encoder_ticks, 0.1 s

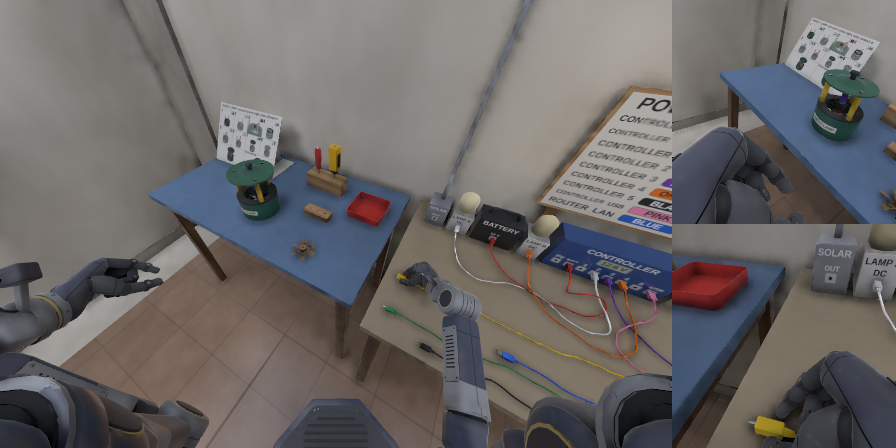R joints 11 -2 4 97 21 -50 22, 504 -230 15, 30 49 -82, 85 -53 0, 9, tips 15 30 124, 16 64 125, 7 44 74, -10 40 66, -21 39 59. L joints 66 20 2 124 56 -108 23, 360 381 261, 45 -56 -69, -78 -62 0, 9, tips 16 -30 124, 16 -64 126, 7 -43 74, -10 -40 66, -22 -39 60. Torso joints 609. Base. Head 0 46. Camera 112 0 672, 70 0 -72, 0 -100 0
2176,2027,2094,3149,2282,1483,2301,9,15,30,124,16,64,125,7,44,74,-10,40,66,-21,39,59,2796,2273,2076,3461,2687,814,2311,9,16,-30,124,16,-64,126,7,-43,74,-10,-40,66,-22,-39,60,609,0,0,2048,2048,2569

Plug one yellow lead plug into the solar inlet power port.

2175,2026,2093,3148,2280,1485,2302,5,15,35,124,16,60,125,7,44,74,-10,40,66,-21,39,59,2796,2273,2076,3461,2687,814,2311,9,16,-30,124,16,-65,125,7,-44,73,-10,-40,66,-21,-39,59,609,0,0,2048,2048,2569
